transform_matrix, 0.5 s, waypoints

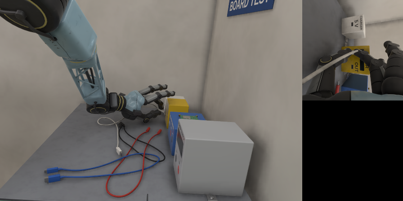R 971 4 58, 97 -1 -25, 24 -21 95, 1, tips 0 -13 176, 30 95 176, 0 11 178, -30 94 176. Camera 413 -744 378, 55 79 -29, 83 -55 7
matrix: 0.066 0.244 0.968 0.971 0.977 -0.214 -0.013 0.004 0.204 0.946 -0.252 0.058; gripper: 0.001; thumb: 0.000 -0.013 0.176; index: 0.030 0.095 0.176; middle: 0.000 0.011 0.178; ring: -0.030 0.094 0.176

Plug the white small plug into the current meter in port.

matrix: 0.064 0.246 0.967 0.974 0.977 -0.214 -0.010 0.003 0.204 0.945 -0.254 0.058; gripper: 0.000; thumb: 0.000 -0.003 0.171; index: 0.030 0.094 0.176; middle: 0.000 -0.006 0.170
